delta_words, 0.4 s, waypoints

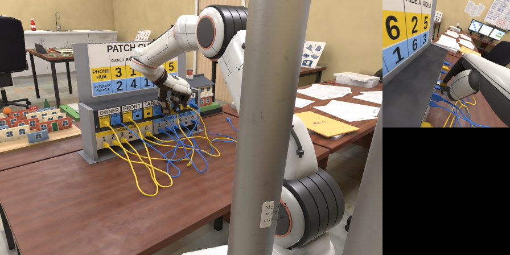R -71 355 1142, -8 94 34, 80 -14 58, 1, tips 22 51 176, 23 82 178, 9 65 88, -14 62 79, -31 59 72. Base. Camera 508, 1 36 93, 100 -2 0

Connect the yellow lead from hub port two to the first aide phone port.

R left 2 down 1 away 3 tipnear 1 close 1t501511497i501492497m501500499r500500500l500500500 B500500500
